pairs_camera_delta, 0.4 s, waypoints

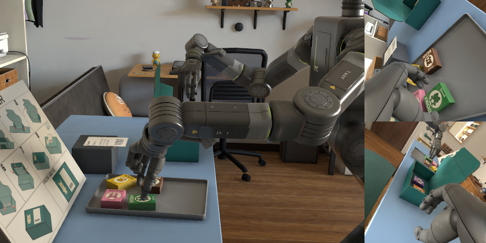R 36 -96 1632, -7 100 3, -18 2 -98, 32, tips 15 24 124, 23 70 125, 6 70 125, -10 40 66, -21 39 59. L -88 151 1030, -29 93 23, 12 27 -95, 54, tips 15 -12 124, 24 -81 125, 6 -81 125, -10 -40 66, -21 -39 60. Base. Camera 1341, 3 -96 -27

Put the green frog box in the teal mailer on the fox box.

R: position x=+0 y=+0 z=+0 grip=+1 thumb thumb_x=-1 thumb_y=+0 thumb_z=+1 index index_x=+0 index_y=+0 index_z=+0 middle middle_x=+0 middle_y=+0 middle_z=+0 ring ring_x=+0 ring_y=+0 ring_z=+1 little little_x=+0 little_y=+0 little_z=+0 | L: position x=+3 y=+28 z=+7 rotation rx=+0.4 ry=+0.5 rz=+0.5 grip=-6 thumb thumb_x=+0 thumb_y=-4 thumb_z=+0 index index_x=+0 index_y=+4 index_z=+0 middle middle_x=+0 middle_y=+4 middle_z=+0 ring ring_x=+0 ring_y=+0 ring_z=+0 little little_x=+0 little_y=+0 little_z=+0 | base forward=+0 left=+0 turn_left=+0.0
